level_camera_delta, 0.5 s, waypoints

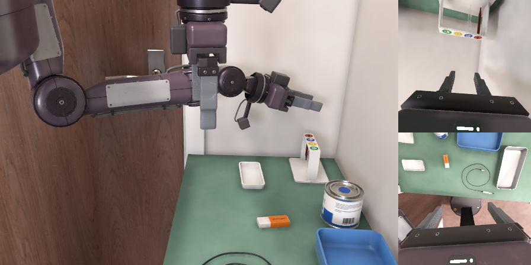R 5 188 533, 0 100 0, 10 0 -100, 110. L 261 297 859, 95 28 12, -12 0 99, 45. Camera 474, 0 40 92, 100 0 0

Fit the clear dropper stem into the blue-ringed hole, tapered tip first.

done
